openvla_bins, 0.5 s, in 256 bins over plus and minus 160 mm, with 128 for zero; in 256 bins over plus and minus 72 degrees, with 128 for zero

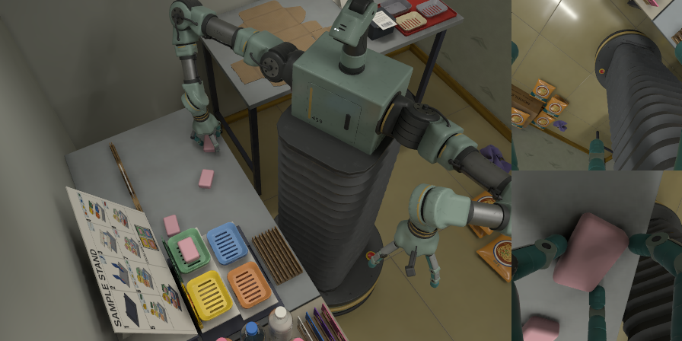R -170 -110 1811, 16 56 81, 99 -9 -14, 64, tips 0 -39 147, 35 21 147, -34 20 147. L 356 205 1113, 5 58 82, -99 15 -5, 142, tips 0 82 147, 71 -41 147, -71 -41 147. Base. Camera 1419, -4 -58 -82

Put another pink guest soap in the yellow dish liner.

127 123 110 128 130 131 69 128 137 126 120 123 126 137 121 125 128 128 128 128 128 128 255 128 128 128 128 128 128 128 128 128 128 128 128
